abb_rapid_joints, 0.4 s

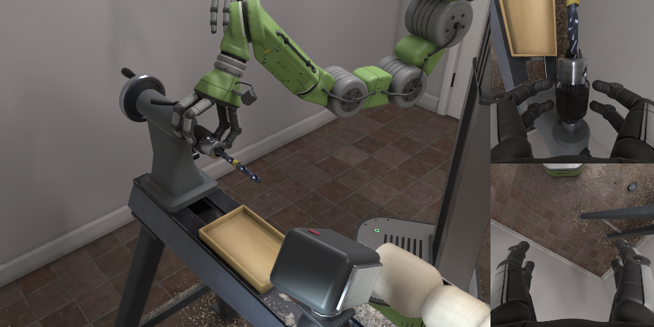R joints -26 106 -10 16 123 144 59, 645 78 1152, 0 0 -100, 0 100 0, 126, tips 18 -74 147, 18 74 147, -18 74 147, -18 -74 147. L joints 43 34 50 55 120 132 -41, 514 664 1116, 27 52 -81, 46 67 58, 55, tips 18 35 135, 18 -36 135, -18 -36 136, -18 36 135. Torso joints 649. Camera 169 1419 1649, 26 -77 -58, -96 -29 -4
T_ROB_R: MoveAbsJ [-25.9,105.7,-10.4,15.5,123.4,143.5,59.3], vmax, fine, tool0;
T_ROB_R: g_MoveTo 126.1;
T_ROB_R: Set_thumb [18.4,-73.8,146.7];
T_ROB_R: Set_index [18.4,73.6,146.7];
T_ROB_R: Set_middle [-18.4,73.6,146.7];
T_ROB_R: Set_ring [-18.4,-73.6,146.7];
T_ROB_L: MoveAbsJ [42.8,34.3,49.8,55.2,120.3,131.7,-40.5], vmax, fine, tool0;
T_ROB_L: g_MoveTo 55.2;
T_ROB_L: Set_thumb [18.3,35.5,135.0];
T_ROB_L: Set_index [18.4,-35.7,135.4];
T_ROB_L: Set_middle [-18.4,-35.9,135.6];
T_ROB_L: Set_ring [-18.4,35.6,135.4];
Set_torso [648.5];

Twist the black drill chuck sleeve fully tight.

T_ROB_L: MoveAbsJ [44.1,50.6,46.6,33.0,114.8,144.0,-49.0], vmax, fine, tool0;
T_ROB_L: g_MoveTo 55.4;
T_ROB_L: Set_index [18.4,-35.4,135.7];
T_ROB_L: Set_middle [-18.4,-35.6,135.9];
T_ROB_L: Set_ring [-18.4,35.8,135.6];
